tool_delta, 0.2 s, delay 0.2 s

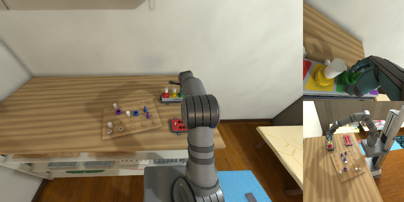R 211 518 582, -2 100 -2, 48 3 88, 26, tips 13 20 104, 21 59 105, 5 58 105. Base. Camera 583, 0 72 70, 100 0 0

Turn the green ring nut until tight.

R499501499497500616486t502518495i498489497m500490497 B500500500
